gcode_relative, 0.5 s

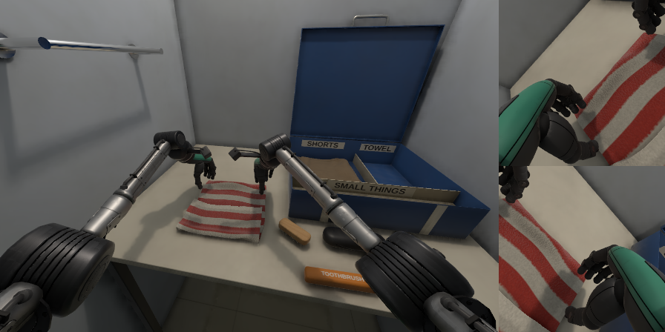R 741 -37 63, 1 0 -100, 100 10 1, 52, tips 15 13 124, 21 81 126, 4 80 125, -13 81 121, -28 82 109. L 771 160 60, 0 -1 -100, -92 40 0, 52, tips 15 -13 124, 21 -80 125, 4 -80 125, -12 -81 121, -27 -82 109. Base. Head 0 15. Camera 208 1 445, 87 0 -50, 0 -100 0

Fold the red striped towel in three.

T1 G91 G1 X0.0 Y0.0 Z0.0 A0.0 B0.0 C0.0 S52.5
T2 G91 G1 X0.3 Y-0.1 Z0.0
M100 (base) 43.9 -4.1 0.0
